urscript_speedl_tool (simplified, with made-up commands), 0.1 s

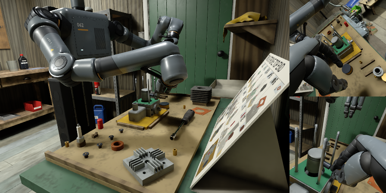R 44 191 710, -32 84 44, 35 -32 88, 0, tips 15 38 123, 24 48 124, 6 44 69, -13 42 61. L 104 87 929, 0 100 0, 49 0 87, 15, tips 17 -24 124, 25 -68 125, 6 -44 75, -13 -40 67. Base. Camera 301, -1 26 96, 100 5 0

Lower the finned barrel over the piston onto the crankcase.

right: speedl(in_tool([0.023, 0.008, 0.012, 0.00, 0.00, 0.00]), a=5)
right: rq_move(255)
right: set_thumb([0.000, 0.000, 0.000])
right: set_index([0.000, 0.000, 0.000])
right: set_middle([0.000, 0.000, 0.000])
right: set_ring([0.000, 0.000, 0.000])
left: speedl(in_tool([0.000, 0.000, 0.000, 0.00, 0.00, 0.00]), a=5)
left: rq_move(214)
left: set_thumb([0.000, 0.000, 0.000])
left: set_index([0.000, 0.000, 0.000])
left: set_middle([0.000, 0.000, 0.000])
left: set_ring([0.000, 0.000, 0.000])
set_base([0.000, 0.000, 0.00])
